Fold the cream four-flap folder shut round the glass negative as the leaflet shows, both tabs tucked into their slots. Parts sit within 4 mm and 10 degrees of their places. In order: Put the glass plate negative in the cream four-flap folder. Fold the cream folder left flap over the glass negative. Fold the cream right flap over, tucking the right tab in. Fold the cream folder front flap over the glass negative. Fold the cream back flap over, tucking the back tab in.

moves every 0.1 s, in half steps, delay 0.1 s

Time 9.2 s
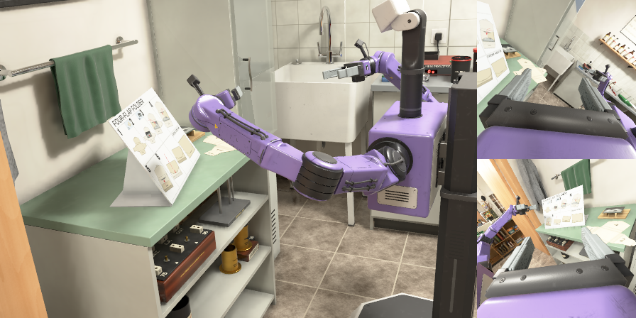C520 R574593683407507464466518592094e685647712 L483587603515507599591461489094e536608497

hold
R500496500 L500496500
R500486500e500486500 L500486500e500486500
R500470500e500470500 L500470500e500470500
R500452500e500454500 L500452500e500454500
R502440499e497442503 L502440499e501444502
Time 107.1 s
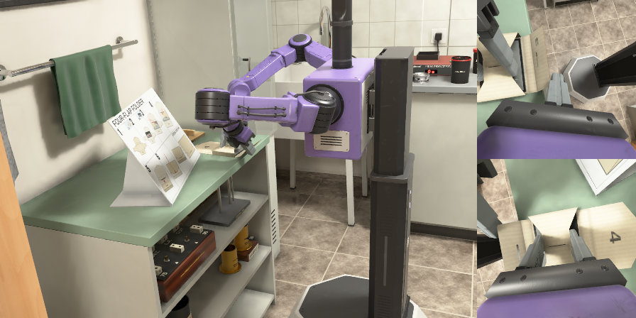C520 R480655683478588459411499545052e556577752 L500651665540580545571504430000e478582560

L475482514
R502500499 L490492506
L513508495
L533520485
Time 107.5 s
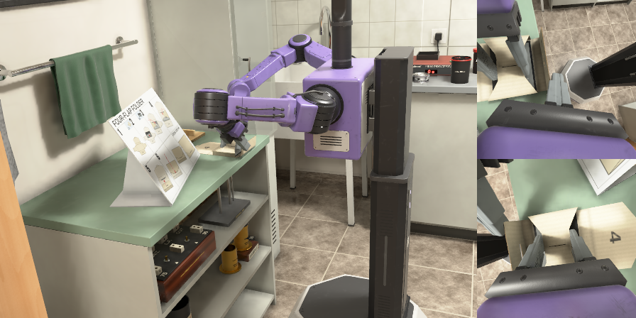C520 R480655683479588458411500545052e556577752 L497649666543579544571500430000e477582561

L545530478
L546530476
L534520483
R500500500500500500513
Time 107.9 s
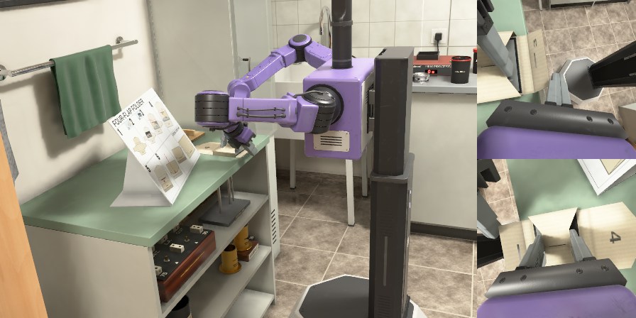C520 R480655683479588458411500545052e556577752 L504654663543579544571500430000e478584559

hold
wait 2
R500498500
R500486500
R500472500
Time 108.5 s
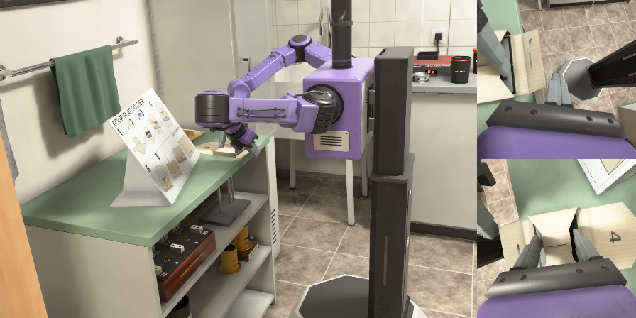C520 R480655683479588458411500545065e556577752 L505654662543579544571500430000e478584559

R500464500
R501466504
R507476529
R513488557500500500496
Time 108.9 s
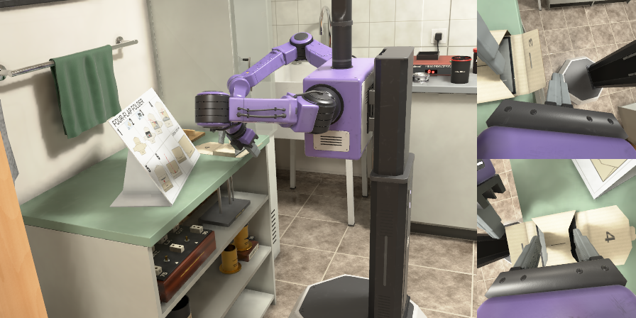C520 R480649684479588458411500545065e559575752 L505654662543579544571500430000e478584559

R519496578
R520500580500500500496
R513500557
R507500529500500500496
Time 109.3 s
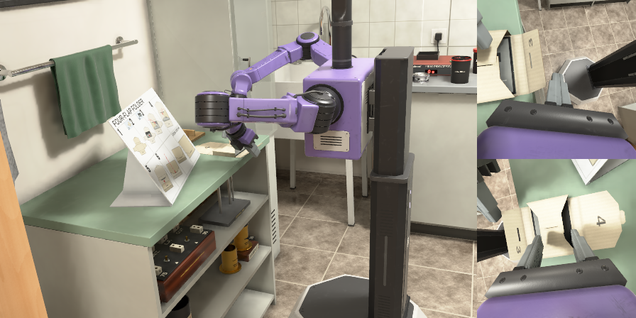C520 R484648696479588458411500545057e567577757 L505654662543579544571500430000e478584559

hold
R501500502500500500496
hold
R500500500500500500496
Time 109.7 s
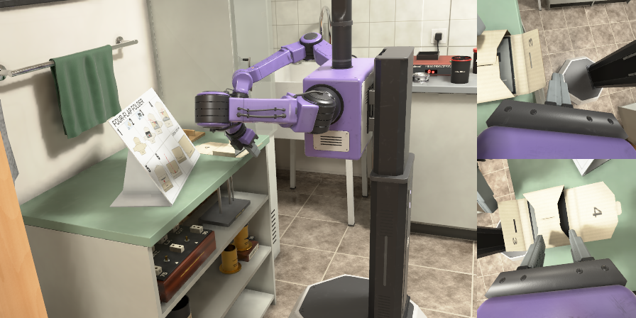C520 R484648698479588458411500545049e568577758 L505654662543579544571500430000e478584559

hold
R500500500500500500496
hold
R500500500500500500496
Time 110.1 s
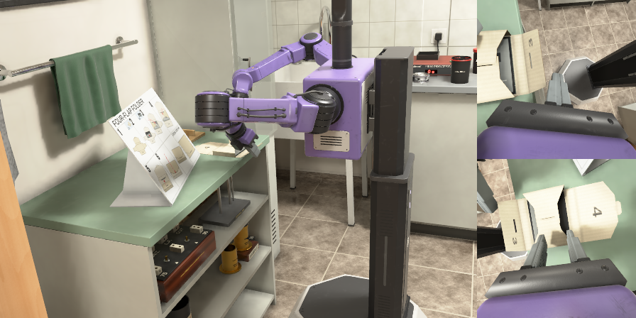C520 R484648698479588458411500545041e568577758 L505654662543579544571500430000e478584559

hold
R500500500500500500496
hold
R500500500500500500496
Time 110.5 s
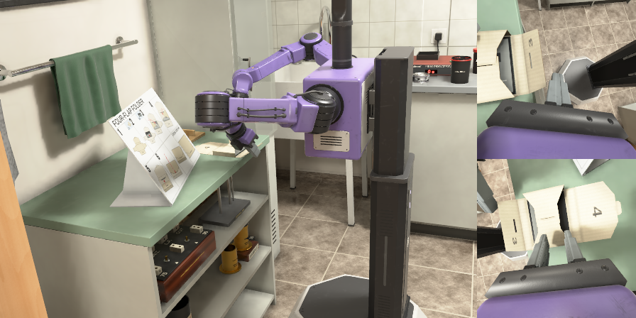C520 R484648698479588458411500545033e568577758 L505654662543579544571500430000e478584559

hold
R500500500500500500496
hold
R500500500500500500496
